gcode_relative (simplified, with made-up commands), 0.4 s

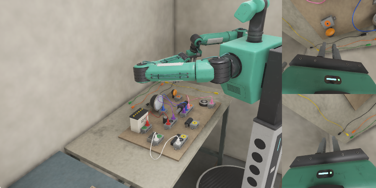R 602 -134 1063, 25 -9 -96, 36 93 0, 22. L 531 98 1016, 40 -11 -91, 27 96 0, 22. Base. Camera -612 1211 1740, 73 -51 -46, -60 -80 -6

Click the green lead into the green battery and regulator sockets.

T1 G91 G1 X0.7 Y-0.4 Z-0.4
T2 G91 G1 X30.5 Y36.0 Z1.1 A2.9 B10.3 C-9.7 S21.8
